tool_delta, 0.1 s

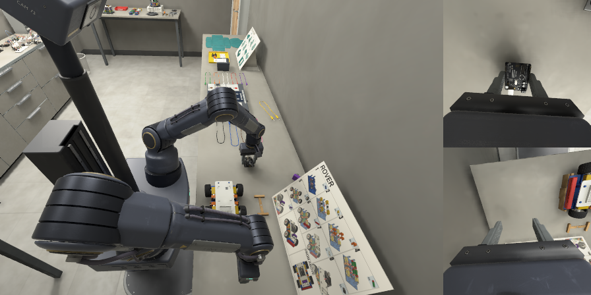R 87 661 171, 0 100 0, -3 0 100, 66. L 176 811 702, 0 100 0, -99 0 -12, 52. Base. Camera 853, 3 71 70, 100 -4 0

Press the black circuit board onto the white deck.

R500500500 L519515464500500501490 B500500500
